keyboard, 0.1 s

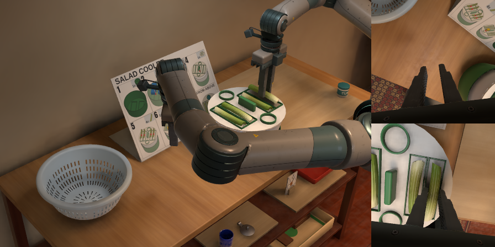R 286 972 1526, 0 100 0, 71 0 70, 22. L -17 956 1240, 3 98 20, 12 -21 97, 26. Base. Camera 1172, 1 59 81, 100 -2 0

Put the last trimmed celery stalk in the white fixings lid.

R> f2 x1
